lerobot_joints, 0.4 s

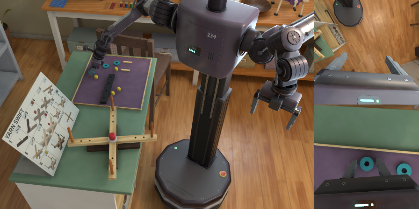R joints 117 135 -147 70 -22 -4 -97, 97 -728 845, 27 -36 -89, -79 -61 0, 54. L joints 15 140 3 124 -74 51 126, 330 359 1329, 0 0 -100, 0 100 0, 110. Torso joints 891. Base. Camera 1098 418 2084, -58 -38 -72, -56 83 1
{"right_j1.pos": 117.1, "right_j2.pos": 134.9, "right_j3.pos": -146.9, "right_j4.pos": 70.5, "right_j5.pos": -22.4, "right_j6.pos": -3.8, "right_j7.pos": -97.1, "right_grip.pos": 49, "left_j1.pos": 14.8, "left_j2.pos": 139.7, "left_j3.pos": 3.3, "left_j4.pos": 124.2, "left_j5.pos": -74.0, "left_j6.pos": 50.9, "left_j7.pos": 126.4, "left_grip.pos": 100, "t1.pos": 891.0, "forward.pos": 0.0, "left.pos": 0.0, "turn_left.pos": 0.0}

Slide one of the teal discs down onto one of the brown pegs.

{"right_j1.pos": 116.8, "right_j2.pos": 134.9, "right_j3.pos": -146.7, "right_j4.pos": 70.7, "right_j5.pos": -22.5, "right_j6.pos": -3.9, "right_j7.pos": -97.0, "right_grip.pos": 42, "left_j1.pos": 14.8, "left_j2.pos": 139.8, "left_j3.pos": 3.3, "left_j4.pos": 124.2, "left_j5.pos": -74.0, "left_j6.pos": 50.9, "left_j7.pos": 126.4, "left_grip.pos": 100, "t1.pos": 891.0, "forward.pos": 0.1, "left.pos": 0.1, "turn_left.pos": 0.0}
